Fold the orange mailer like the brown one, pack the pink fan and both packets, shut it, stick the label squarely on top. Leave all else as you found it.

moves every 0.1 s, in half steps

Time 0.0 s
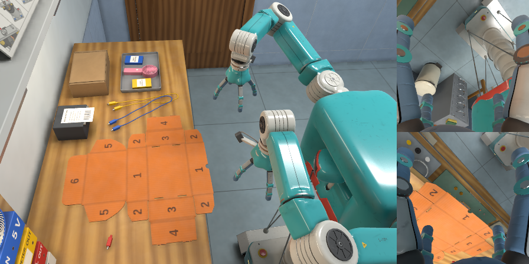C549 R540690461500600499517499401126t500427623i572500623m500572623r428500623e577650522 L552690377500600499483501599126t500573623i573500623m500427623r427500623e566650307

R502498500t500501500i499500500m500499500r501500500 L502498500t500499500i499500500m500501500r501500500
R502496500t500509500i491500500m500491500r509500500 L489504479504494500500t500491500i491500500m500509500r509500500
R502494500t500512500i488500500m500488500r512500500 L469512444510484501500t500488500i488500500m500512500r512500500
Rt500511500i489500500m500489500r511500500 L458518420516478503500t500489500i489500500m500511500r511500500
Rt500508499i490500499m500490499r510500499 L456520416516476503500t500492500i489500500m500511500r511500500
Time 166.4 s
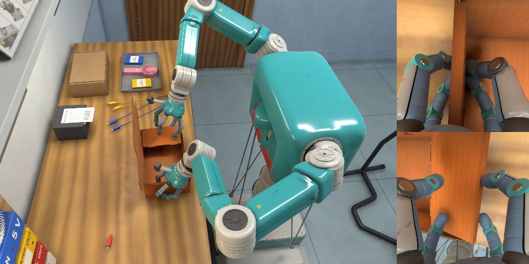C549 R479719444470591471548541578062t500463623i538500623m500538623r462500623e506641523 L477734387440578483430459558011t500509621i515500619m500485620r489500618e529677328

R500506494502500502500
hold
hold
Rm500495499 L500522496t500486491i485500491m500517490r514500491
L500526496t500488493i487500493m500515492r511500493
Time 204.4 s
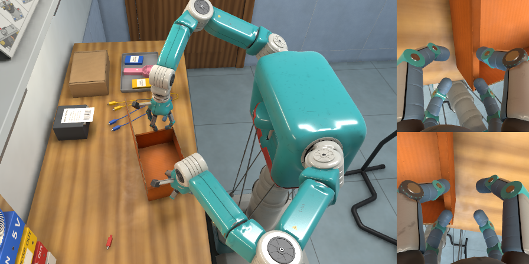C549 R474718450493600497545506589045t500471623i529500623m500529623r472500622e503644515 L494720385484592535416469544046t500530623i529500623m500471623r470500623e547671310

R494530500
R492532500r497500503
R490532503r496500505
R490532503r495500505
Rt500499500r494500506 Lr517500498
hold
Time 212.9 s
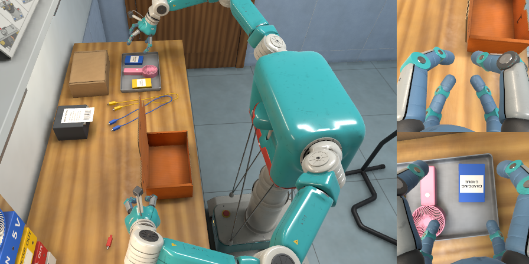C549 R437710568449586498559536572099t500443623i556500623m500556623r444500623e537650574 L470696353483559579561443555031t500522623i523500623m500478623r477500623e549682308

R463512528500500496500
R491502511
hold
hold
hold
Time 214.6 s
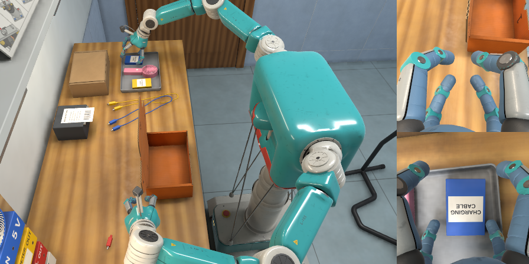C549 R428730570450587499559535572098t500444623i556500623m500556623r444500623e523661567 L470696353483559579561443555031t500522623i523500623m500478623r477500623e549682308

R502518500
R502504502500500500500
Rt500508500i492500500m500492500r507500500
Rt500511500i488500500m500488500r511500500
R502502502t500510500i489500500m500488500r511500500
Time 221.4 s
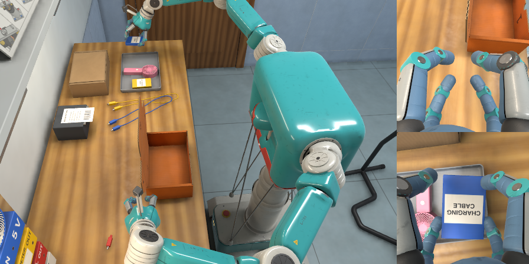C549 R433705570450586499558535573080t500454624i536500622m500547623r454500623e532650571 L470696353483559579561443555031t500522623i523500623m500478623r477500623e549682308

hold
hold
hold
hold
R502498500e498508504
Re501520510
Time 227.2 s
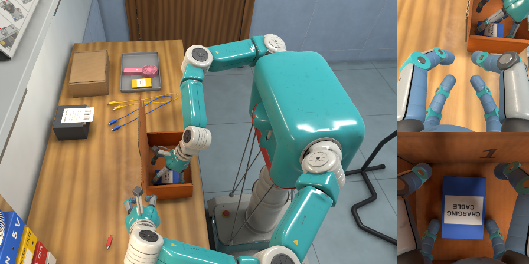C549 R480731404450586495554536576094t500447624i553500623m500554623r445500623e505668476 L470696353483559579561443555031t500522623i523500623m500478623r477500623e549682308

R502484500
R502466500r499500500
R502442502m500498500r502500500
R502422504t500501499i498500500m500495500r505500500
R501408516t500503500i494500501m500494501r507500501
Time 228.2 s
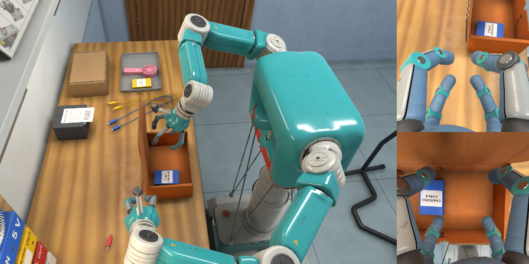C549 R479704423449586494553536577081t500452623i545500623m500547624r454500623e502651497 L470696353483559579561443555031t500522623i523500623m500478623r477500623e549682308

R500492608502500498500
R500492608502498498500
R500494608
R500494608500498500500
R496494606e528496609
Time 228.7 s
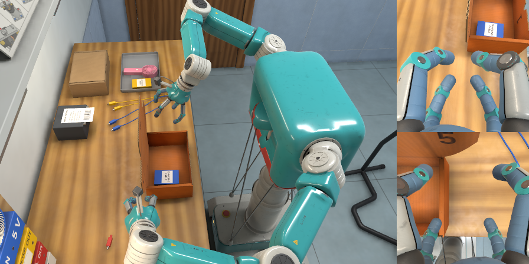C549 R479703456450586494552536578089t500448623i551500623m500551623r449500623e503650528 L470696353483559579561443555031t500522623i523500623m500478623r477500623e549682308

R490496607e538496606
R481498605
R471502604500498500500
R461504600
R453508597502498500500
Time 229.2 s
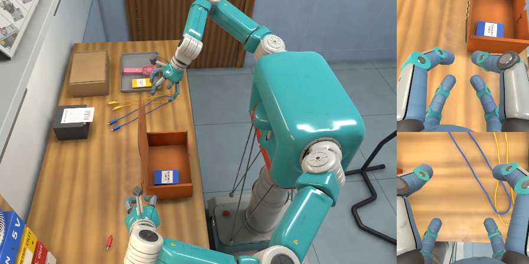C549 R472704484450586493551536578089t500448623i551500623m500551623r449500623e515652555 L470696353483559579561443555031t500522623i523500623m500478623r477500623e549682308

R447510595
R445512593
R443512591500498502500e538512542
R443512591e534506532
R443512591
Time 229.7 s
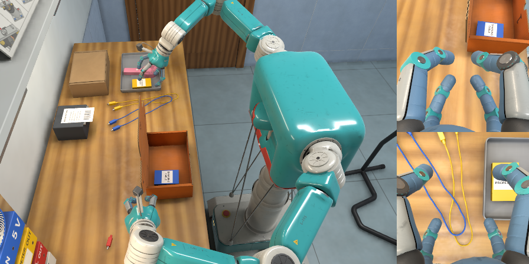C549 R457708507450586492550536579089t500448623i551500623m500551623r449500623e526656569 L470696353483559579561443555031t500522623i523500623m500478623r477500623e549682308

R445512591
R445512591502498500500
R450510583
R470504548
R493498514
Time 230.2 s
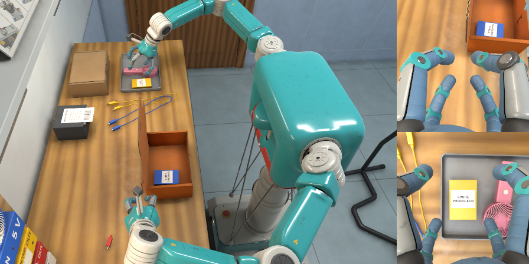C549 R444711528451587492549535580089t500448623i551500623m500551623r449500623e529659572 L470696353483559579561443555031t500522623i523500623m500478623r477500623e549682308

R502496500500500502500
hold
hold
R484526497
R468556496
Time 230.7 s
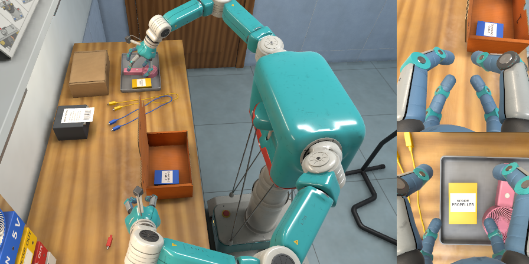C549 R441715527450586492549535580089t500448623i551500623m500551623r449500623e528660572 L470696353483559579561443555031t500522623i523500623m500478623r477500623e549682308

R470574498
R482572499
R496552498e488516493
R502530500
R502516500
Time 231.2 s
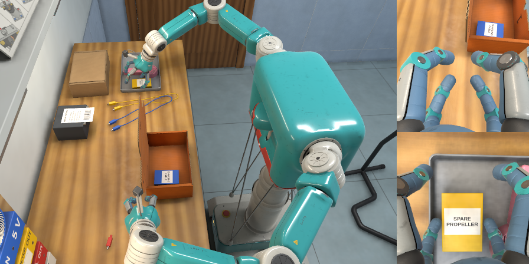C549 R438730527450586492549536580089t500448623i551500623m500551623r449500623e523666569 L470696353483559579561443555031t500522623i523500623m500478623r477500623e549682308

R502514500
hold
Rr498500500
Rr497500500
R502504500t500505500i496500500m500497500r503500500
Ri495500500m500496500r505500500
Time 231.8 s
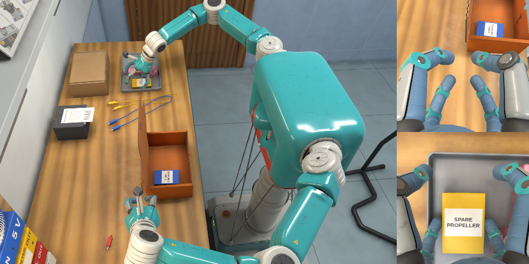C549 R438731527450586491549536580089t500448623i551500623m500551623r451500623e523667569 L470696353483559579561443555031t500522623i523500623m500478623r477500623e549682308

Rm500496500
Rt500503500i495500500m500501500r499500500
Ri495500500
Rt500503500
Rt500502500i497500500m500495500r505500500
R502500500500500500500t500505499i492500499m500489499r511500499
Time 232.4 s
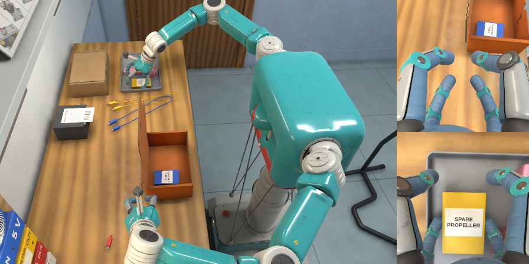C549 R438732527450586492549535580080t500456623i543500623m500550623r454500623e523667569 L470696353483559579561443555031t500522623i523500623m500478623r477500623e549682308

Rt500505499i491500499m500488499r512500499
hold
Rt500499500i505500500m500494500r503500500
Ri507500501m500493501
Rm500491501
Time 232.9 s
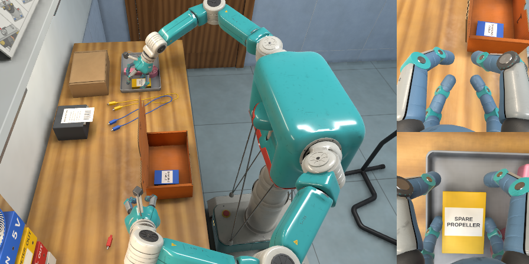C549 R438732527450586492549535580076t500458623i541500623m500548623r454500623e523667569 L470696353483559579561443555031t500522623i523500623m500478623r477500623e549682308

Rt500499501m500490500r504500500
R500498500m500489500r505500500
R500490500r506500500
R502476500m500488499r507500500
R508450502m500488499r508500500
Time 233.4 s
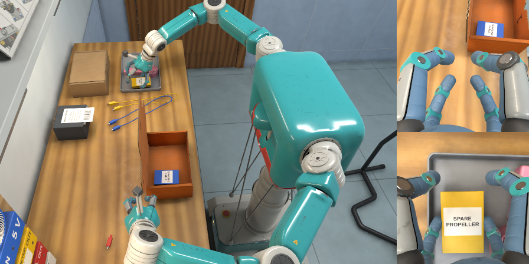C549 R438729527451587492549535580075t500458623i543500623m500546624r453500624e523666569 L470696353483559579561443555031t500522623i523500623m500478623r477500623e549682308

R514428501m500488499r510500499
R518420503m500488499r511500499
R518420503m500487499r512500499
R518422503m500487498r513500499
R516428501r514500498
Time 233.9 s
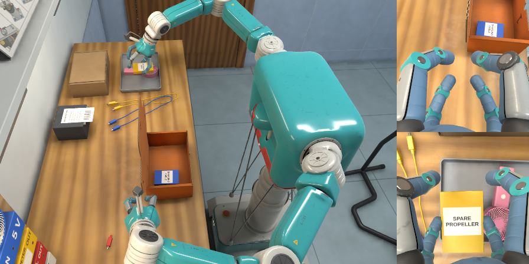C549 R442708528450586492548535580074t500458623i543500623m500545623r453500624e529659571 L470696353483559579561443555031t500522623i523500623m500478623r477500623e549682308

R510454501m500486498
R504482502m500486498r515500498
Rr516500498
Rm500485498
Rr517500498
R519496475m500484497r518500497
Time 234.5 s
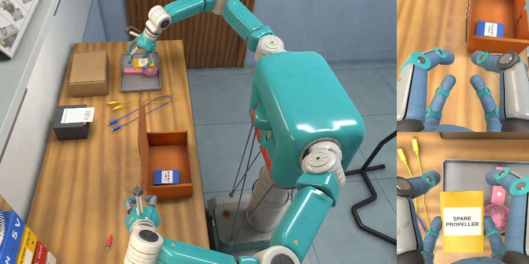C549 R443704528450586492549535580074t500458623i543500623m500545623r453500623e530657572 L470696353483559579561443555031t500522623i523500623m500478623r477500623e549682308

R543496436e498486494
R558492413m500483497r519500497
R561492407500502500500r519500497
R561494407m500482497r520500497
R561494407498502498500
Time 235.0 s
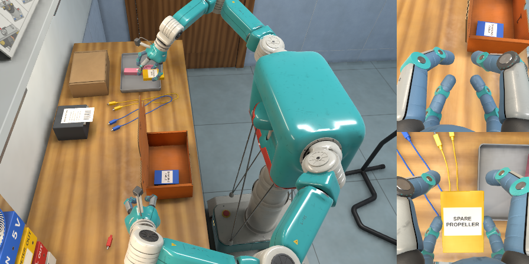C549 R457704507450586493549535580074t500458623i543500623m500545623r454500623e526654568 L470696353483559579561443555031t500522623i523500623m500478623r477500623e549682308

R561494407m500481497r521500497
R561494409500502500500r522500497e462486456
R559494407500502500500e457482444
R557494405m500480496r522500496e453486434
R549496401498502500500r523500496e450488421
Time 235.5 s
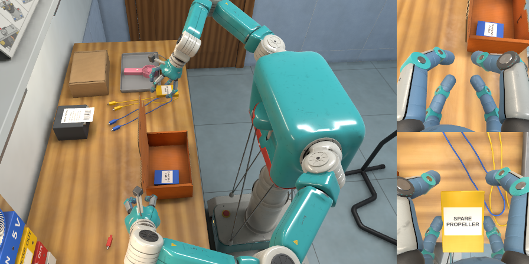C549 R471703484450586494551535579074t500458623i543500623m500545623r455500623e515651555 L470696353483559579561443555031t500522623i523500623m500478623r477500623e549682308

R539498396m500479496e449488407
R526498392500502498500r524500496e453490396
R514500393500502498500m500478496e460492392
R506502394500502500500r525500495e468498390
R502500392m500477496
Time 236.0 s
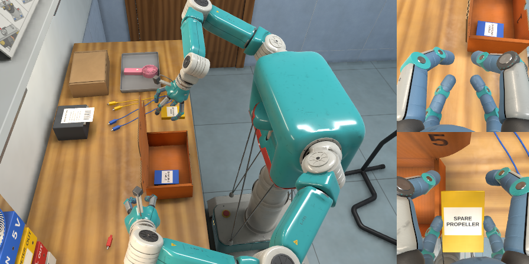C549 R478703455450587494552535578074t500458623i543500623m500545623r455500623e503648526 L470696353483559579561443555031t500522623i523500623m500478623r477500623e549682308

R500506394500502500500r525500495
R500514394m500476495
R499538410r526500495
R500564432498500502500m500475495
R502586460r527500494
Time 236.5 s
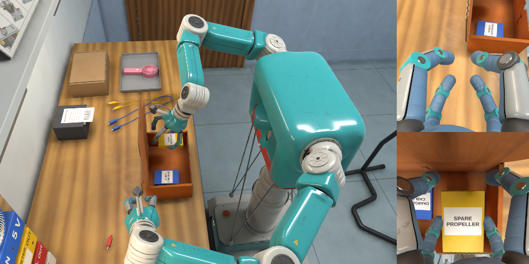C549 R478712426450587495554535577074t500458623i543500623m500545623r455500623e500655500 L470696353483559579561443555031t500522623i523500623m500478623r477500623e549682308

R501598484
R502582498500500500500m500474495r527500494
R502550502r528500494
R502524500m500473494
R502512500t500498500i501500500m500474495r527500494
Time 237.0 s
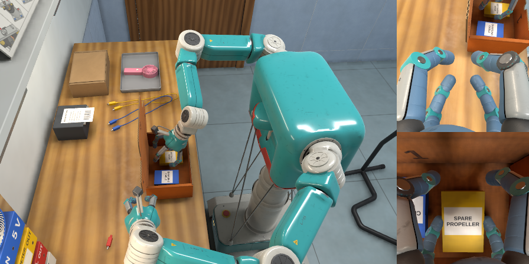C549 R478731424450587495554535577074t500458623i543500623m500545623r455500623e498666495 L470696353483559579561443555031t500522623i523500623m500478623r477500623e549682308

Rt500490500i510500500m500482498r519500497
R502500502t500489500i511500500m500485499r516500498
Rm500486499r514500499
Rm500487499r513500499
Rm500488499r511500499
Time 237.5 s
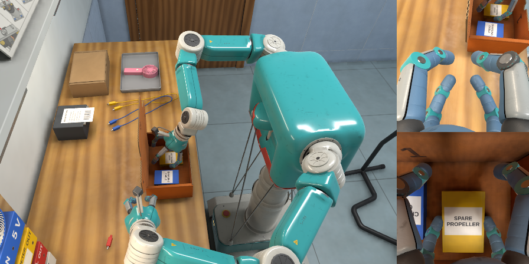C549 R478732424450587495554535577086t500447624i553500623m500547624r455500623e498666495 L470696353483559579561443555031t500522623i523500623m500478623r477500623e549682308

Rm500489499r510500499
Rm500491499r508500499
Rm500492500r507500500
Rm500493500r506500500
Rm500494500r505500500
Rm500496500r503500500
Rm500497500r502500500
Rm500498500r501500500
Rm500499500r500500499
Rm500500499r499500500
Rm500501500r498500500
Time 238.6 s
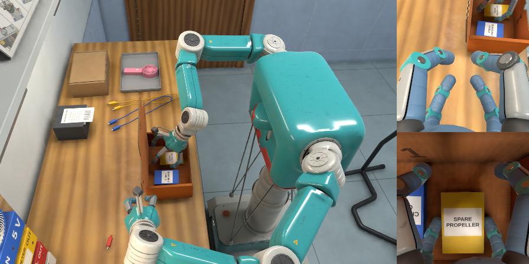C549 R478732424450587495554535577088t500447624i553500623m500548624r452500623e498666496 L470696353483559579561443555031t500522623i523500623m500478623r477500623e549682308

Rr498500500
Rm500502500r498500500
Rm500502500r497500500
Rm500503500r497500500
Rm500503500r496500500
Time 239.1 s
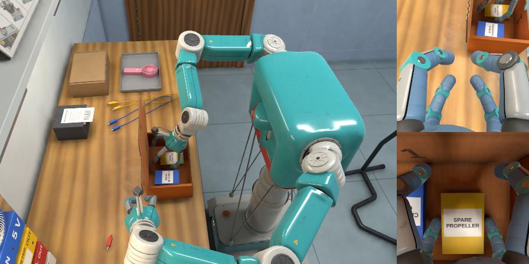C549 R478732424450587495554535577090t500447624i553500623m500550623r449500623e498666496 L470696353483559579561443555031t500522623i523500623m500478623r477500623e549682308

Rm500504500
Rm500504499r496500500
Rm500504499r496500500
R500490500m500504499
R502476500r496500500
R502454500m500500501r499500500
